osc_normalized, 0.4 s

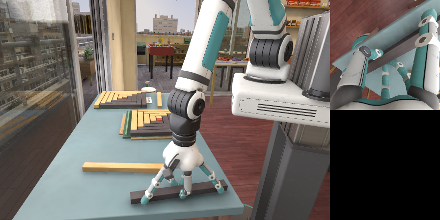R 275 380 23, 0 0 -100, 49 -87 0, 24, tips 0 -21 146, 104 -33 137, 10 17 146, -10 17 146, -103 -34 137. Base. Camera 193 819 424, 27 -89 -36, -95 -30 3

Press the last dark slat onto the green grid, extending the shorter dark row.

[0.040, -0.097, 0.230, 0.000, 0.000, -0.093, 0.89, 0.000, 0.000, 0.000, -0.045, 0.011, 0.027, 0.013, -0.003, -0.001, -0.007, -0.003, -0.001, 0.051, 0.015, 0.030, 0.000, 0.000, 0.000]
